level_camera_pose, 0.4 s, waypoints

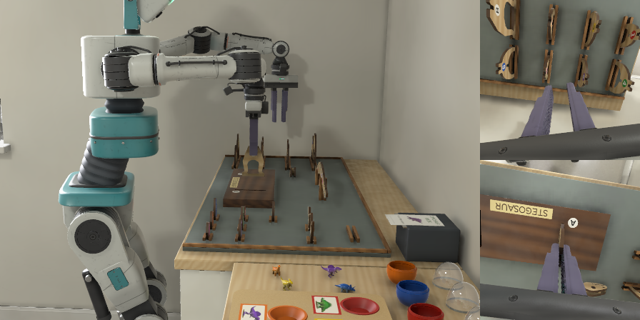R 46 351 1814, 0 100 2, 7 -2 100, 5. L 149 295 2170, 0 100 0, -98 0 -21, 25. Base. Camera 466, 0 20 98, 100 -1 0
R512588704500600502507498600005 L537574793500600500402500479025 B500500500

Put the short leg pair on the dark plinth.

R512590704501600499507501600000 L537574792
